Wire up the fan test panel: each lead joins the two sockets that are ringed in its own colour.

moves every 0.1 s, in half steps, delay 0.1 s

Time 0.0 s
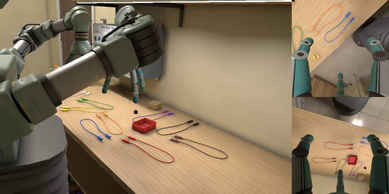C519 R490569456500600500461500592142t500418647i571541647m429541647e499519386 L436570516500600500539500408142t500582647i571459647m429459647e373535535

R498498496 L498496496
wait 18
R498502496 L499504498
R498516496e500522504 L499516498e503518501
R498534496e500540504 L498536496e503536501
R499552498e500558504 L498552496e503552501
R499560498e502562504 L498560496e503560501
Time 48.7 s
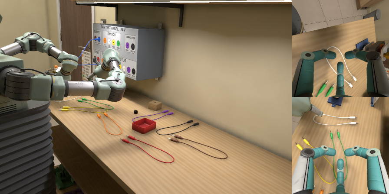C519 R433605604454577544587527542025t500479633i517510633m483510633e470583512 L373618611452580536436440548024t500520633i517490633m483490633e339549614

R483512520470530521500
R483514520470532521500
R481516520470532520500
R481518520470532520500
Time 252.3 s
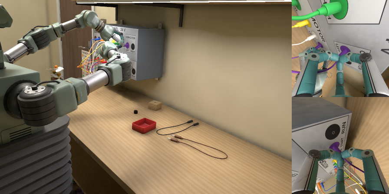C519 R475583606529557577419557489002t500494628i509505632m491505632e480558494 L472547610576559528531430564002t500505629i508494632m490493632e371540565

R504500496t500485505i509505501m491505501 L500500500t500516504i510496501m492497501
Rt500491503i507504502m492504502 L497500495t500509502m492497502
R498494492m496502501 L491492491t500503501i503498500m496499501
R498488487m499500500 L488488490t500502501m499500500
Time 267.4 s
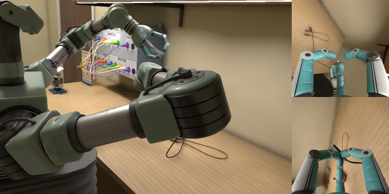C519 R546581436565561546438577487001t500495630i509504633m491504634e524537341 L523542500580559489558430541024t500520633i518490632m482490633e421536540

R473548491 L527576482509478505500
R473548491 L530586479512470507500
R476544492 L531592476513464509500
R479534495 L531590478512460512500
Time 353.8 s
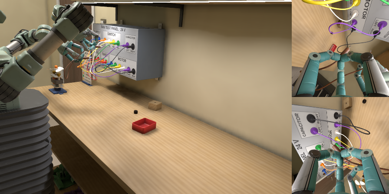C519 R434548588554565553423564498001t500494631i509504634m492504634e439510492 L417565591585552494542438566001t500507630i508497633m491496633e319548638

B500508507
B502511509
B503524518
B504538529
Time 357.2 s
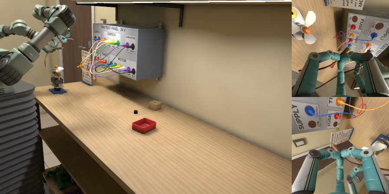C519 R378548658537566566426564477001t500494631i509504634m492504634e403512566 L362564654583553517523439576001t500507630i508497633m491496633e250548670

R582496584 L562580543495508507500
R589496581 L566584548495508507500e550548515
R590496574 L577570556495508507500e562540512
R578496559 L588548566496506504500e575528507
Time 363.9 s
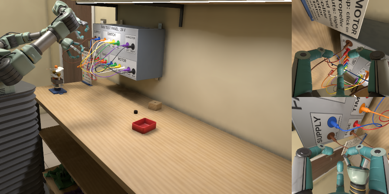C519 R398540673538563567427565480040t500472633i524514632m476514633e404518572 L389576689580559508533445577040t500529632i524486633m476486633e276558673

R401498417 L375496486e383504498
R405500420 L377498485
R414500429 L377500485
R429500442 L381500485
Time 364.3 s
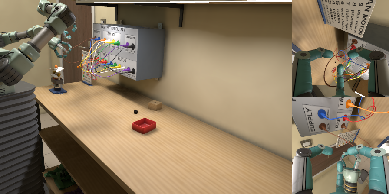C519 R381540660538563567427565480040t500472633i524514632m476514633e402511565 L367575687581559508532445577040t500528632i524486633m476486633e255558673

R449502456 L395500487
R464500469 L414500489
L438500493
R493498490 L458500492
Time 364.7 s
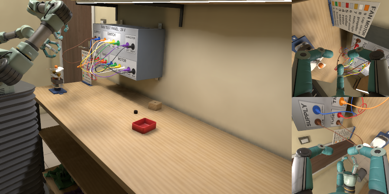C519 R372540653538564567427565479040t500472633i524514632m476514633e399507563 L350576686581559508533445577040t500528632i524486633m476486633e238561670

L477500494
L489498496
hold
hold
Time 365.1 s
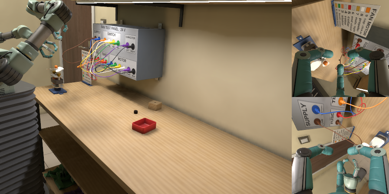C519 R371540653538564567427565479040t500472633i524514632m476514633e399507563 L346576685580559508533445577040t500528632i524486633m476486633e232562668

hold
hold
hold
hold
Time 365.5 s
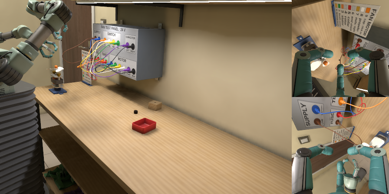C519 R371540653538564567427565479040t500472633i524514632m476514633e399507563 L346576686580559508533445577040t500528632i524486633m476486633e232561668

hold
hold
hold
hold
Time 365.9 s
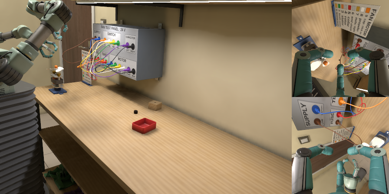C519 R371540653538564567427565479040t500472633i524514632m476514633e399507563 L346576686580559508533445577040t500528632i524486633m476486633e232561668

done
